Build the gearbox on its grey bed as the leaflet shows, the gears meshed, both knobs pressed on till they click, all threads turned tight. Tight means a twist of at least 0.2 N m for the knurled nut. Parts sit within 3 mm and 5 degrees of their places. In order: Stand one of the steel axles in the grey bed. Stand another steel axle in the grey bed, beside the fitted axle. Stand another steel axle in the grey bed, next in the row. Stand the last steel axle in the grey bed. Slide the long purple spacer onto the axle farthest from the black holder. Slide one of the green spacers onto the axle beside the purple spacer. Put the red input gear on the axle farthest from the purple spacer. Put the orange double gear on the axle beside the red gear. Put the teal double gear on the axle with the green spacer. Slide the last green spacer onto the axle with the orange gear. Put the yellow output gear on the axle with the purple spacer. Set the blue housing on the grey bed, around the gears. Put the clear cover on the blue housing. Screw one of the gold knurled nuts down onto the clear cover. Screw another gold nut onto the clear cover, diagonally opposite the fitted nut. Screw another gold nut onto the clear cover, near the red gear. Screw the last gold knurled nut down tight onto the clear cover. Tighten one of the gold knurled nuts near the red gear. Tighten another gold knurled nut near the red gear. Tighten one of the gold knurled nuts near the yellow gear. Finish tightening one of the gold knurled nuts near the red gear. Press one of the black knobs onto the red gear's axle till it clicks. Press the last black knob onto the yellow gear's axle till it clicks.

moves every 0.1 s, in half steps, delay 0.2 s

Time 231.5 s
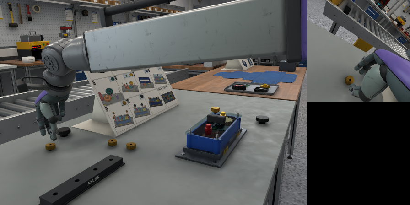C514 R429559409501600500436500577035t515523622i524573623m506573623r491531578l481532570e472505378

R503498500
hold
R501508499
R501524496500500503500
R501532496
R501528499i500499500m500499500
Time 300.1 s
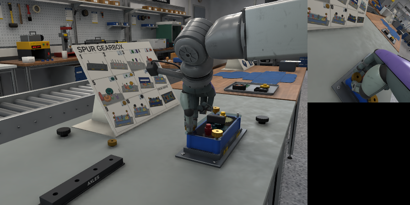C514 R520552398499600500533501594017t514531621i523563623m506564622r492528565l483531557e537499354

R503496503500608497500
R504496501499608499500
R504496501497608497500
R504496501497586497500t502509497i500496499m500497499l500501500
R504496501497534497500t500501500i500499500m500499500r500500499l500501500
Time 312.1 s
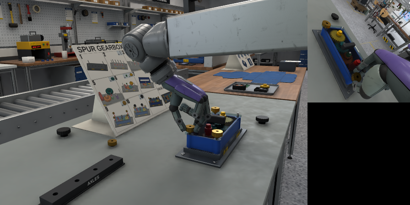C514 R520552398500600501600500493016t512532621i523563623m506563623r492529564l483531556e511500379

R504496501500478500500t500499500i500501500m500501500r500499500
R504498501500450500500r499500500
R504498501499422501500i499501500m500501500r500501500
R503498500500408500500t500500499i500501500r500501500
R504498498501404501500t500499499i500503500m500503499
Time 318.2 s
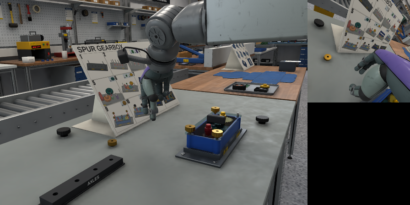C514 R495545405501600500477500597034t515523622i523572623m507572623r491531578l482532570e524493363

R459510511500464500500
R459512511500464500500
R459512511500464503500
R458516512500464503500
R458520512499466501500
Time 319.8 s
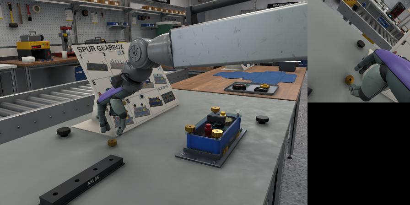C514 R470559412500600500419500558034t515523622i523572623m507572623r491531578l482532570e513505382

R501530499
R503522500t500503500i500498500m500498500
R504514498t500506500i500495500m500496500
R504506498
Rt500505500i500495500m500496500
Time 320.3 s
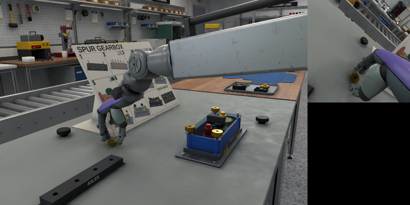C514 R470565412500600500419500558033t515523622i523572623m507572623r491531578l482532570e513511382

Rt500505500i500495500m500496500
R501498501t500505500i500495500m500496501
Rt500500499i500498500m500496501
Ri500499500m500495500
Rt500502499m500498499
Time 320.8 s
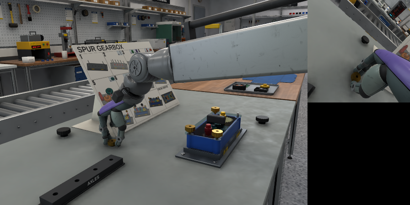C514 R470567412500600500419500558020t515530623i524565623m507566623r491531578l482532570e513512382

Rt501509498i499495499m500497498r500500498l501500500
Rt501514496i499493498m499496498r500499496l501499496
Rl502499496
Ri499493499r500499496l502499496
Rt502511497m500495498r500499496l502500496
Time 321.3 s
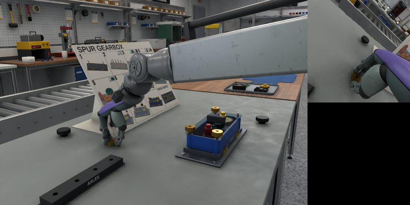C514 R470567412500600500419500558018t515531622i524564623m506563623r491531577l482532569e513512382

Rr500499496l501499496
hold
R503496500r500499496l500499496
hold
Rt502513496r500499496
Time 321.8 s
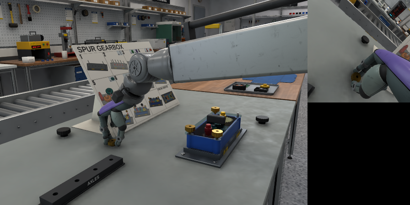C514 R470567412500600500419500558017t514531622i524563623m506563622r492530572l484531562e513512382

Rr500499496l500501498
R503496500i499493498r500500496
R508478500499496501500r500500496
R516454501499492501500t503513496i499492498l500500499
R538440506500484500500r500500497
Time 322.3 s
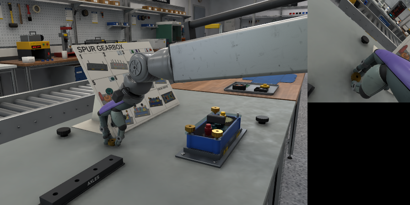C514 R470566412500600500419500558017t514531622i524564623m506563622r492529566l483531557e513512382

R567436511501476501500
R585446515500470500500t502514495i498491498m500494498
R594454517500466500500t502516495i498490498l501500501
R594464517500464500500
R592472516500464500500t502515495
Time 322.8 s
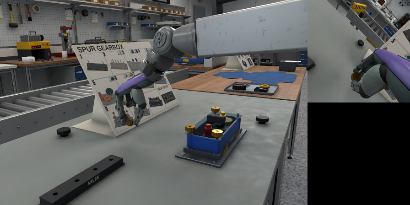C514 R485552415500600500409500541017t515532622i524564623m506563622r492529564l483531556e526500387

R591476517499464499500
R590478516497464500500
R587482516497464500500
R588486515499464499500
R587488516499464499500
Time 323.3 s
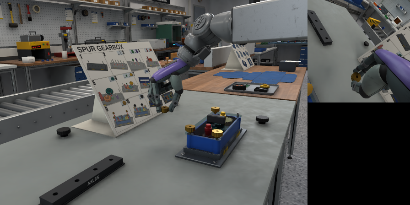C514 R508545419499600500400499509017t514531622i524563623m506563623r492529564l483531556e548494398

R590488516500464500500
R591492517500464500500
R592494516499464499500
R597498517499466499500
R601500518499466499500
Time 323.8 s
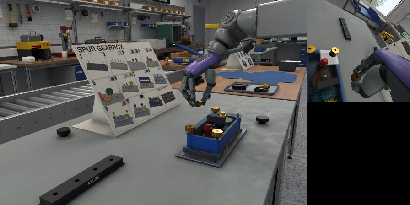C514 R531543423499600501403499476017t514531622i524563623m506563623r492529564l483531556e567492409

R600506517500468497500
R592514516500472497500
R571522512499478499500
R547526509499484499500
R524520504500468497500
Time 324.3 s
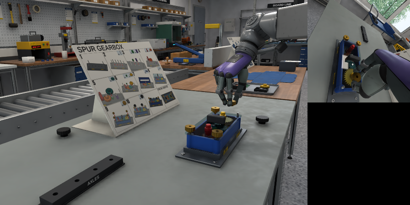C514 R556545428499600500413499450017t514531622i524563623m506563623r492529564l483531556e585493420

R510508501500440497500
R501500501500420497500
R500498500500416500500
R499496499500440500500
R499496499499474499500t504516495
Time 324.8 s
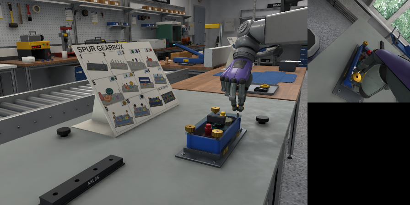C514 R560549429499600500447500415017t514531622i524563623m506563623r492529564l483531556e582497429

R500498497
hold
hold
hold
hold
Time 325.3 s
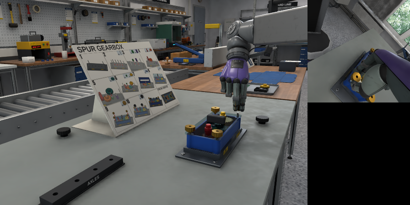C514 R560549428500600500464499407017t515531622i524563623m506563622r492529564l483531556e575497432

R501500499
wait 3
R500502497
R500506497
R500508497
R501508499
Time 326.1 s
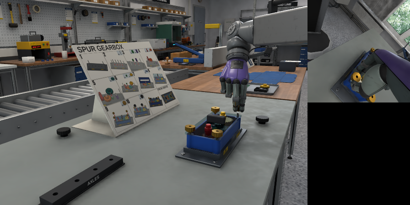C514 R560549428500600500464500407017t515531622i524563623m506562622r492529564l483531556e575497432

hold
hold
Rt502512496i499494499m500497499r500500498
hold
R501498499500506500500t502515495i498492498m500495498
R501498499500544500500t502517494i498491498m500494498
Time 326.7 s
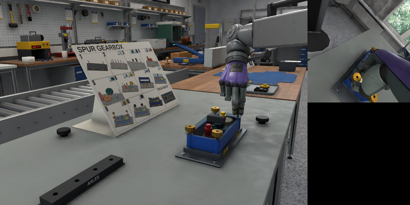C514 R560551428500600500464500407017t515531622i524562623m506563623r492529564l483531556e575499432

R503498497500584500500t503518494i498490498
R503498497501602501500m500493498
R501498499501606501500
R501498499501608501500m500493497
R501498499501608501500
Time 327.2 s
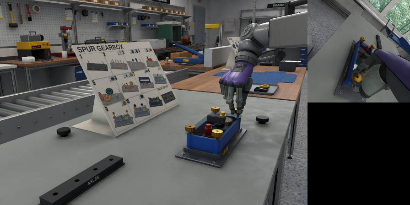C514 R560551428500600500424500435016t513532622i524562623m506563623r492528564l483531556e586499425

R501498499501606501500
R501498499501606501500
R501498499501608501500
R501498499501606499500
R501498499501606499500
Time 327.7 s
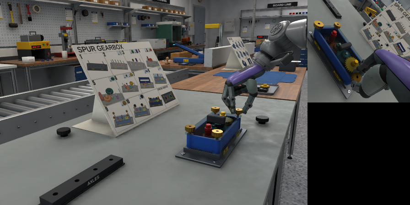C514 R560551428500600499404500528016t514531622i524562623m506563623r492528564l483531556e594498400

R501498499503608500500
R501498499503606500500
R501498499501606499500
R501498499503606497500
R503498500503606497500
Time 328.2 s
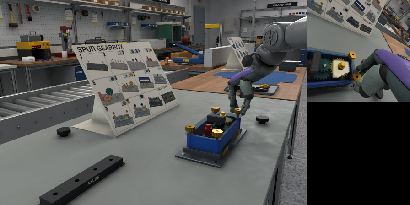C514 R560551428499600498471501596016t514532622i524563623m506563623r492528564l483531556e583498381

R501496501501606499500
R501496501500606497500
R503498500500606497500
R503498500500606497500
R503496500497608497500
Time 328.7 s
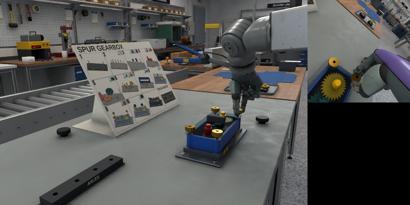C514 R560551428498600500563501578016t515531622i524562623m506563623r492528564l483531556e560498383

R503496500497606497500
R503498500499606499500
R503498500497598500500t503514495i499493498m500496498r500500499
R503498500497554500500t501505499i500498500m500499500l500500501
R503498500497500500500t500499500i500501500m500501500r499500500l500500499
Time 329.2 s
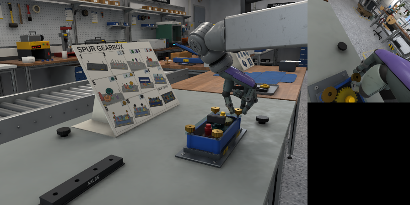C514 R560551428499600501600501491016t514531623i524562623m506563623r492528564l483531556e546499405

R501500499499450499500r499500500l501500500
R501500499500414500500t501500500i500501500m500501500r500500499l501500500
R501498499500396500500t500500499i500501500m500501500r501500500l500500501
R501498499500392500500t500498499i500503500m500503500
R501498499501392501500t500495499i499508500m500506500r500500503l500500504
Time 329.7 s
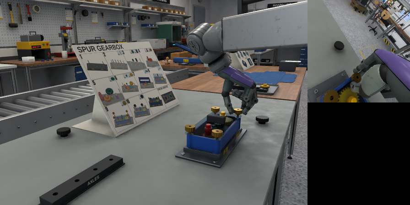C514 R560552428500600500600500500021t515528623i524563623m506564623r492528564l483531556e546499404

R503498497501392501500t500496500i500506500r499499505l500500505
R503498497503394500500t500498500m500502500r499501508l500501509
R501498499503392500500l500500505
R501498499503392503500t500501500r500501504l500501508
R503498497502392504500r500501503
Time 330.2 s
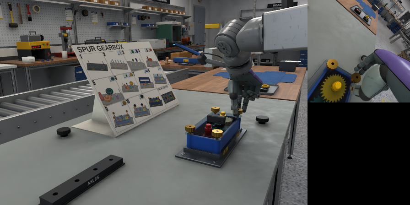C514 R560551428500600499555501584031t515524622i524570623m506570623r492528570l483531561e561498382

R504498498501394501500r500501503l500501506
R504498501501396501500l500501502
R503496503502396504500m500501500r499501502l500501502
R501496501502392504500l500501502
R501496501500392503500
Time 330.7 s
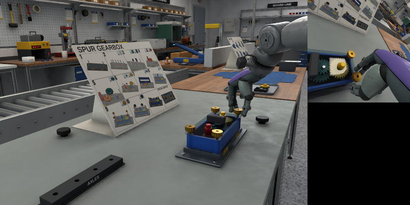C514 R560552428502600499461502592030t515525622i524570623m506569623r492530577l482532569e584498381

R501496501499392504500
R501498501499392504500
R500498500499394501500
R501498501499394501500
R500498503499392501500
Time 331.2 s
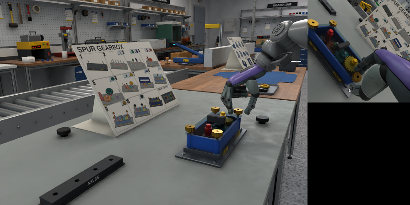C514 R560552428501600501402501518030t515525622i524570623m506570623r491531579l482532570e595499402

R500498500497392500500
R500498500497394500500t500502500i500497500m500498500
R500498500497394500500t500506500i500494500m500495500
R500498500499400499500i500494500
R500496500499438499500t500505500i500493499m500495500
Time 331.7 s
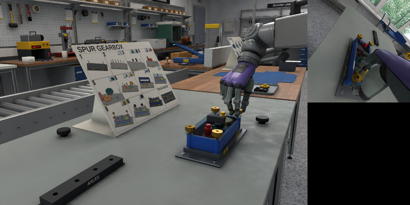C514 R560552428500600501430501429030t515525622i524570623m506570623r491531579l482532570e584499426

R500496500497476500500t500502500i500493499m500495500
Rt500500499i500499500m500497500
Rt500507498i499497500m500497499r500500498l501500500
R500498500501508499500t501514495i498494499m500495497r501499496l501499497
R501498499501544499500t501519493i498491498m499492496l502499496
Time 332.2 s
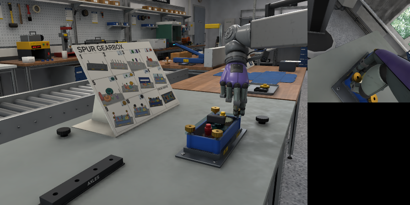C514 R560552428499600500471500404020t515529623i525563623m506564624r491531579l482532570e574499432

R501498499500584500500t501517494r500499496l502499496
R501498499499604501500t501517494i498491498m499491497r500499496l502499496
R500496500501606501500r500499496l501499496
R500496500501608501500r500499496l501499496
R501498499501608501500r500499496l501499496
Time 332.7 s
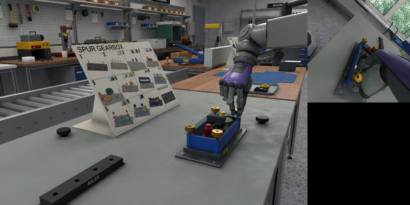C514 R560552428501600500428500431017t515532622i524562623m506564623r492530574l483531565e585499426

R501498499501608501500r500499496
R501498501501608501500r500499496l500500498
R501498501503606500500r500499496
R503498500503608500500
R503498500503608500500r500500496l500501499
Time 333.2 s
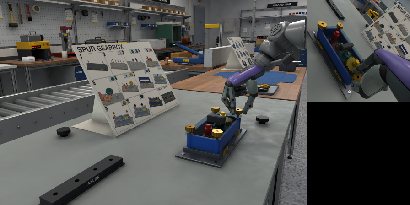C514 R560552428500600499403500524017t515531622i524562623m506564623r492528569l484529560e595499402

R503498500501606499500
R503496500501604499500
R503498500501602499500
R503498500501604499500
R503496500501608499500
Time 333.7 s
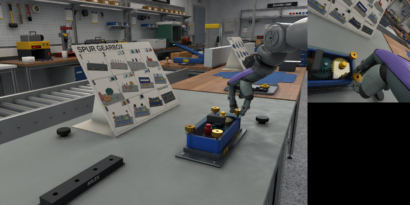C514 R559552428499600499467501594017t515532622i524562623m506564623r492528566l483530557e583498381

R504496501500610497500
R504496501500608497500r500501498l501501500
R504496498499608499500
R504498498499608499500
R504498498499608499500
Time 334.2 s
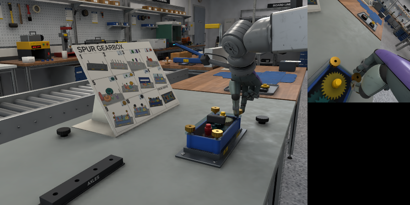C514 R559552428499600500560500580017t515531622i524562623m506563623r492528565l483531557e560499383

R504496498499608499500
R504496498497608500500
R503498497497602500500t500514496i499494499m500494498
R503498497497560500500t500506498i500498499m500498499r500500499
R501498499497506500500t501500500i500501500m500501500r500499500l500499500
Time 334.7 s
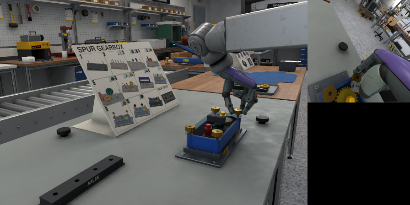C514 R560552428500600501600500493017t515530622i524561623m506563623r492529565l484531557e546499405

R501498499499452501500t501500500r499500500l499500500
R501498499499414501500t501500500i500502500m500501500r500501500l500501500
R501498499500396500500t500500499m500501500r500501500l500501500
R501500499501392501500t499498499i500503500m500503500l501500500
R501500499501392501500t499496499i500507500m500506500r500500503l500500502
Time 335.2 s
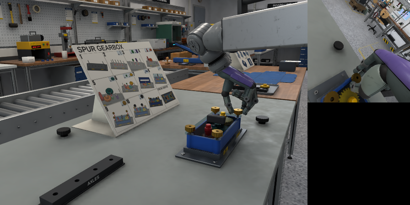C514 R560552428500600500600500498021t516528623i524563623m506564623r492529565l483531556e546499404

R501498499501390501500t499495500i500506500m500504500r499501505l500499506
R501498499503390500500t499498500r499501506l499500510
R501498496503392503500t500501500r499501506l500500506
R500498497503392503500r500502504l500500506
R501498499503390503500m501501500r500501503l500500505
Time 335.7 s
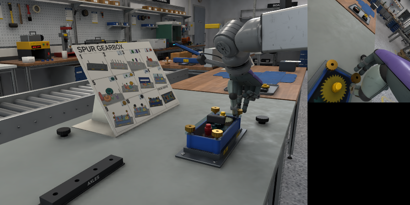C514 R560552428500600499557501583031t515524622i524570623m506569623r492530570l483531562e561499383

R503496500503392503500r500501503
R503496500503394503500
R504496501503392503500r500500502l500501502
R503496503502394504500
R501496501502394504500
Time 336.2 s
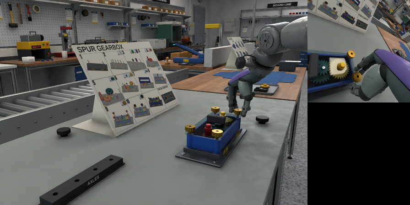C514 R560552428501600499463502593030t515525622i524570623m507570623r492532576l482531569e583499381

R501496501502392504500l500501501
R501496501500392503500
R500496503500394503500
R502496504500394503500
R501498501499394501500
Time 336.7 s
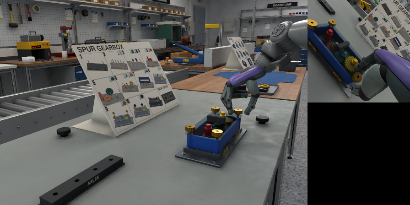C514 R560552428501600500402501521030t515525622i524570623m507570623r492532578l482532570e594499402

R501498501499392501500
R499498501499392501500t500501500i500498500m500498500
R499498501500394500500t500504500i500494500m500495500
R500498500500398500500
R500498500499432501500t500504500i500494499m500495500
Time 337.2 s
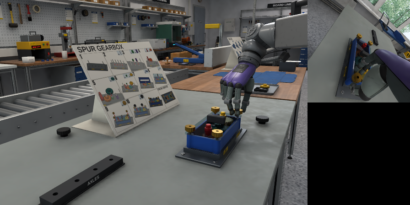C514 R560552428500600500429500430029t515525622i524570623m507570623r492532578l482532570e585499426

Rt500504500i500494499m500495500
R500498500500494500500t500499500m500495500
Rt500504499i499499500m499498499
Rt501511496i499496499m499495497r500499496l501500497
R503498500500506500500t501518494i498493498m499493496l502499496
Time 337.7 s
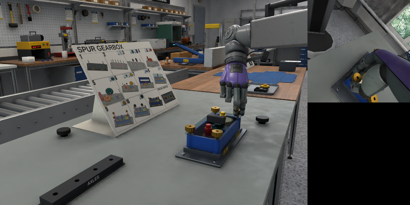C514 R560552428500600500471500404020t515529622i524562623m507564624r492532578l482532570e573499432

R501498499500540500500t501516495r500499496
R501498499500582500500i498492498m500492497r500499496l502500496
R501498499501604501500r500499496l502500496
R501498499501608501500i499491498r500499496
R501498499501608501500r500499496l501499496
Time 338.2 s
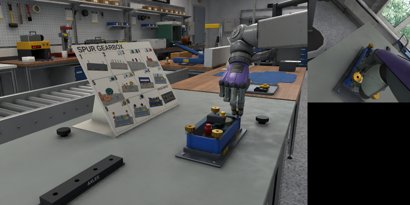C514 R560552428500600500444500417017t515531621i524563623m506563622r492530574l483531566e580499430

R501498499501610501500
R501498499501610501500r500499496l500499497
R501498499501608501500r500499496l500500498
R501498499503608500500
R503498500503608500500r500500496l500501498
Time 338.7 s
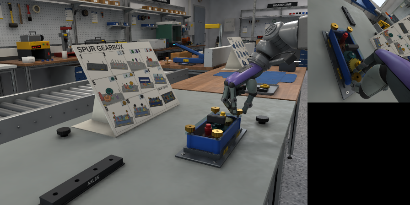C514 R560552428500600499400500502017t515531622i524562623m506563623r492529569l484530560e594499408

R503498500503608500500
R503498500501608499500
R501498499501606499500
R501498499503604497500
R503498500503604497500
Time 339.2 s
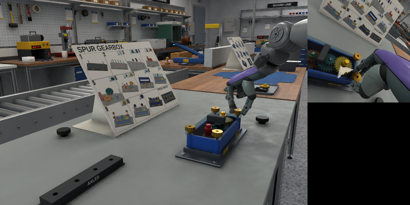C514 R560552428500600498447501585017t516532622i525563623m506563623r492529565l483531557e587498384

R503498500503608497500
R503498500503608497500
R503498500500606497500
R503498500499608499500
R503498500499610499500
